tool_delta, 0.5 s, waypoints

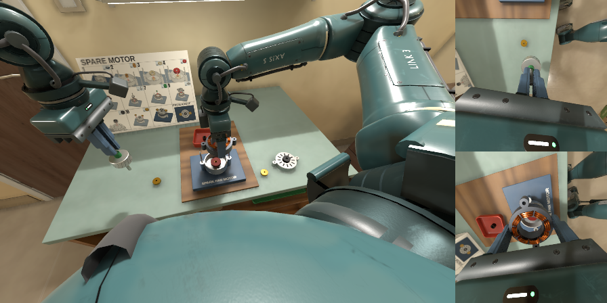R -26 331 313, 0 100 1, 21 1 -98, 80. L -263 258 228, 0 100 0, 0 0 -100, 7. Base. Head -29 50. Camera 481, 0 76 64, 100 0 0

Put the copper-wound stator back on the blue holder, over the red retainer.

R485501508500500500490 L500500499500500500493 E500500
